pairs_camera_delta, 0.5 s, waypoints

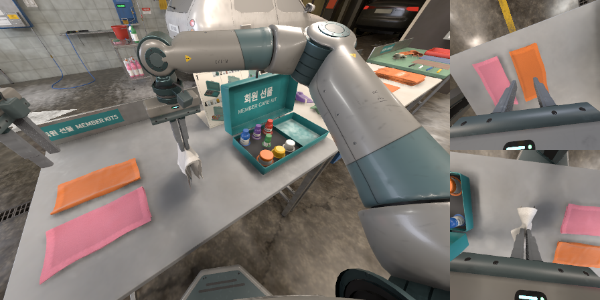R -134 -13 491, 0 71 71, -87 35 -35, 6. L -493 16 420, 0 71 71, -38 -66 65, 46. Base. Head -7 45. Camera 1350, 0 -71 -71

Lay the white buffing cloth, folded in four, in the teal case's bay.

R: position x=+23 y=-11 z=-9 rotation rx=-0.1 ry=+3.0 rz=+2.9 grip=-1 | L: position x=+0 y=+0 z=+0 | base forward=+0 left=+0 turn_left=+0.0
